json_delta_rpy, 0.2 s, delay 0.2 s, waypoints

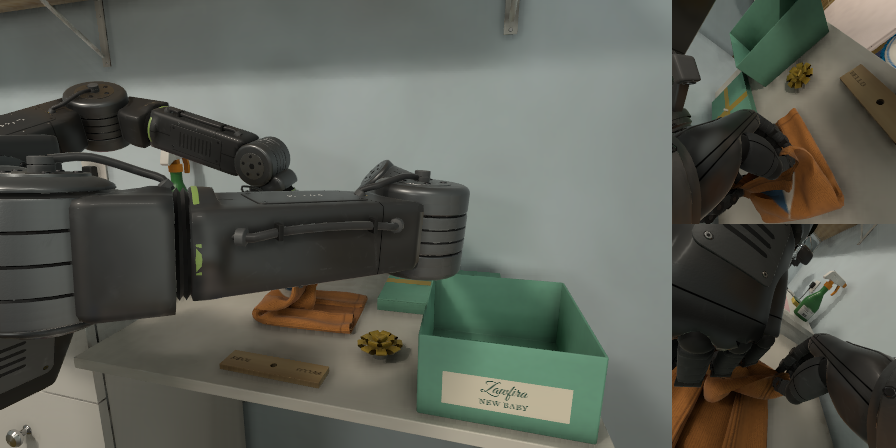R 571 -94 84, -6 25 -97, 5 97 25, 2, tips 14 35 102, 17 49 104, 3 51 105, -10 47 103, -23 48 91. L 472 -119 82, -5 28 -96, -41 87 28, 1, tips 13 -35 103, 17 -49 104, 3 -48 104, -10 -45 103, -24 -46 92. Base. Camera -58 -512 326, 84 50 -22, 50 -86 -2

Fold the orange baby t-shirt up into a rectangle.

{"right": {"position": {"x": 5.4, "y": -18.6, "z": -14.7}, "rotation": {"roll": 1.6, "pitch": 0.6, "yaw": -0.3}, "grip": 0.00, "thumb": {"thumb_x": 0.1, "thumb_y": 6.0, "thumb_z": -2.3}, "index": {"index_x": -0.3, "index_y": -5.9, "index_z": -2.1}, "middle": {"middle_x": 0.2, "middle_y": -2.9, "middle_z": -1.1}, "ring": {"ring_x": 0.0, "ring_y": -0.3, "ring_z": -0.1}, "little": {"little_x": 0.1, "little_y": 0.0, "little_z": 0.0}}, "left": {"position": {"x": 4.9, "y": -19.4, "z": -14.3}, "rotation": {"roll": 0.5, "pitch": -0.1, "yaw": 0.0}, "grip": 0.00, "thumb": {"thumb_x": 1.7, "thumb_y": -8.7, "thumb_z": -3.3}, "index": {"index_x": -0.3, "index_y": 6.1, "index_z": -2.2}, "middle": {"middle_x": 0.2, "middle_y": 2.2, "middle_z": -0.9}, "ring": {"ring_x": 0.0, "ring_y": 0.3, "ring_z": -0.1}, "little": {"little_x": 0.2, "little_y": -0.9, "little_z": 0.0}}, "base": {"forward": 0.6, "left": -0.1, "turn_left": 0.1}}
